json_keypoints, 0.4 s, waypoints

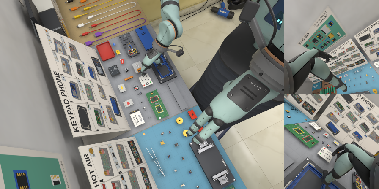R 323 -306 34, 6 18 -98, 95 -32 0, 35, tips 13 7 96, 13 73 99, 5 37 62. L 471 -29 463, 0 0 -100, -100 0 0, 81, tips 13 10 103, 18 -89 104, 3 -90 105. Base. Camera 614 -52 799, -23 -25 -94, -71 70 -1
{"right": {"points": [315.7, -327.6, 151.7, 296.6, -297.2, 34.0, 348.5, -314.7, 33.8], "thumb": [13.0, 7.3, 96.5], "index": [12.6, 72.8, 99.2], "middle": [5.1, 36.5, 62.5]}, "left": {"points": [471.7, -29.0, 582.9, 421.0, -29.0, 463.0, 521.6, -28.9, 462.7], "thumb": [12.7, 10.3, 103.3], "index": [17.8, -89.0, 104.3], "middle": [3.4, -89.5, 105.2]}, "base": [0.0, 0.0, 0.000]}

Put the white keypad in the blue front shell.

{"right": {"points": [350.8, -341.9, 133.8, 335.9, -298.8, 19.5, 387.6, -315.3, 19.4], "thumb": [13.2, 8.0, 92.6], "index": [13.1, 71.6, 93.9], "middle": [5.3, 37.2, 63.0]}, "left": {"points": [471.0, -29.0, 582.9, 420.5, -28.9, 463.0, 521.1, -28.9, 462.8]}, "base": [0.2, -0.9, 0.001]}
